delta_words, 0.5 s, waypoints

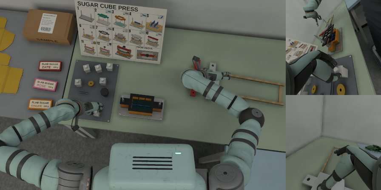R 347 1115 458, 32 77 55, 93 -17 -31, 81, tips 12 -17 100, 17 93 103, 3 96 102. L -224 1181 281, 0 100 0, -89 0 -46, 24, tips 13 -21 104, 19 -58 105, 5 -57 105. Base. Camera 1234, 0 96 29, 100 0 0

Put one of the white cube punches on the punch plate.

R right 0t500500500i500503498m500500500 L left 1 down 1 tipaway 0 close 9t500496500i501505500m500505500 B500500500
